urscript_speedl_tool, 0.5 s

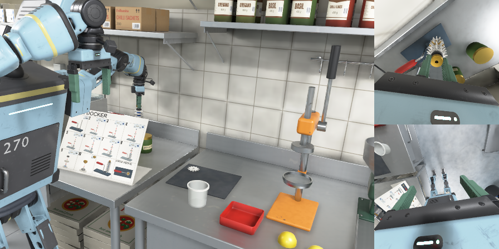R -250 194 871, 0 100 0, -43 0 -90, 110. L -264 474 1876, -1 100 0, 29 0 -96, 27. Base. Camera 684, 1 29 96, 100 -5 0

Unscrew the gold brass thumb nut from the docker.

speedl(in_tool([0.000, 0.000, 0.000, 0.00, 0.00, 0.00]), a=5) # right
rq_move(0) # right
speedl(in_tool([0.000, 0.001, 0.000, -0.01, -0.01, -1.39]), a=5) # left
rq_move(255) # left
set_base([0.000, 0.000, 0.000])
